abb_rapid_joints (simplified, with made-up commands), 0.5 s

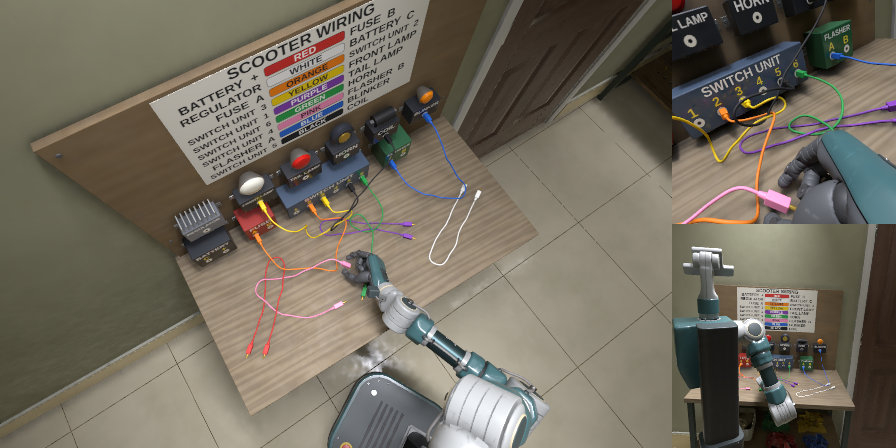R joints -32 12 17 117 -17 -35 107, 399 -371 19, 78 16 -61, 21 -98 0, 15, tips 15 26 124, 15 69 125, 6 44 74, -10 40 66, -21 39 59. Torso joints 741. Base. Camera 289 -115 1127, 17 -29 -94, -87 -49 0
MoveAbsJ [-31.6,12.4,17.1,117.4,-16.6,-35.4,106.9], v10, fine, tool0;
g_MoveTo 14.8;
Set_thumb [14.9,26.4,123.6];
Set_index [15.3,68.7,125.4];
Set_middle [6.2,43.6,73.8];
Set_ring [-9.8,40.2,65.7];
Set_little [-21.0,39.2,59.0];
Set_torso [740.6];
Set_base [0.0,0.0,0.0];

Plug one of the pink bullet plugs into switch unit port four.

MoveAbsJ [-31.5,12.3,17.2,116.8,-16.6,-34.8,107.1], v10, fine, tool0;
g_MoveTo 7.0;
Set_thumb [14.6,31.7,124.6];
Set_index [15.2,62.7,125.6];
Set_middle [6.2,43.5,74.1];
Set_ring [-9.9,40.3,66.0];
Set_little [-21.2,38.4,60.6];
Set_base [0.2,0.0,0.0];
